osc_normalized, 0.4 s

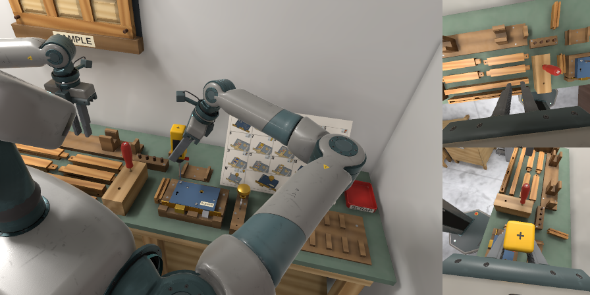R 527 101 199, -18 46 -87, 93 36 -1, 42. L 426 386 231, -1 0 -100, 28 -96 0, 24. Base. Camera -41 -332 805, 69 34 -64, 47 -88 5

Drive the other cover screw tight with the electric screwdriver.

[0.003, 0.000, -0.065, 0.000, 0.000, 0.000, 0.53, 0.000, 0.000, 0.000, 0.000, 0.000, 0.000, 0.62, 0.000, 0.000, 0.000]
